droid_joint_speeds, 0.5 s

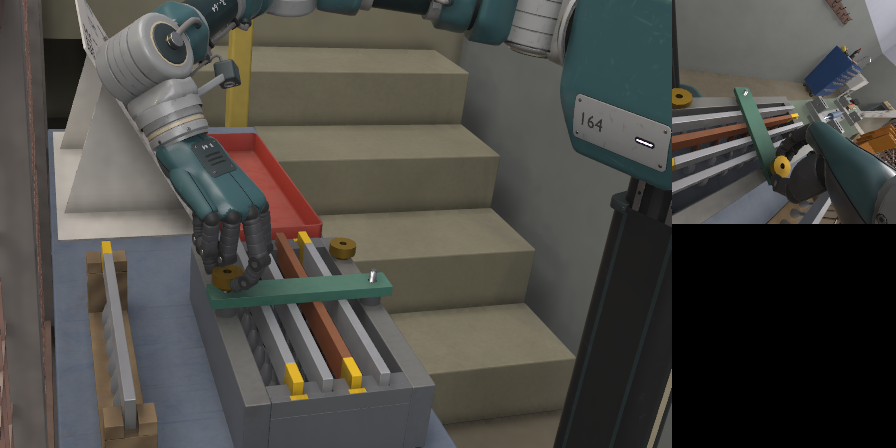R joints 96 36 -105 73 -44 72 98, 571 -85 125, 1 0 -100, -32 95 0, 25, tips 15 28 124, 24 67 126, 6 68 125, -10 41 64, -21 39 57. Torso joints 664. Base. Camera 968 572 549, -57 -70 -43, -80 59 10

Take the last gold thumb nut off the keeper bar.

[-0.09, -0.61, 0.04, -0.74, -0.26, 1.19, -1.65, 0.91, 0.001, 0.008, -0.002, -0.001, -0.004, 0.000, 0.000, -0.005, -0.001, 0.000, 0.000, -0.008, 0.000, 0.000, -0.005, 0.000, 0.000, 0.000, 0.000]
